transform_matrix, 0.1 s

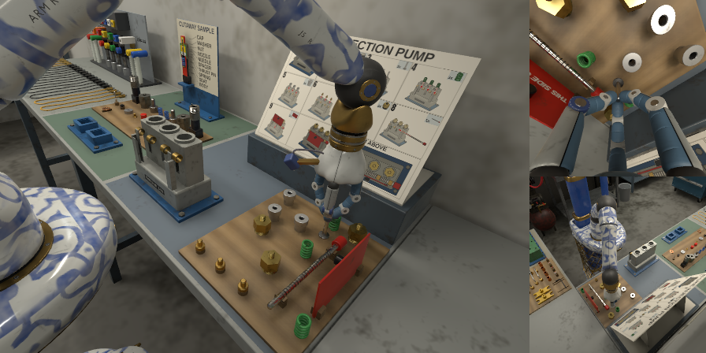R 540 -253 874, 1 0 -100, 94 33 0, 4, tips 0 -10 146, 9 6 146, -9 5 146. Base. Camera 110 -453 1237, 63 56 -54, 69 -72 7
matrix: -0.329 0.944 0.006 0.540 0.944 0.329 -0.004 -0.253 -0.006 0.004 -1.000 0.874; gripper: 0.004; thumb: 0.000 -0.010 0.146; index: 0.009 0.006 0.146; middle: -0.009 0.005 0.146
base: 0.000 0.000 0.000

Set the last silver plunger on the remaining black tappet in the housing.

gripper: 0.000; thumb: 0.000 -0.004 0.144; index: 0.001 0.001 0.142; middle: -0.001 0.000 0.142
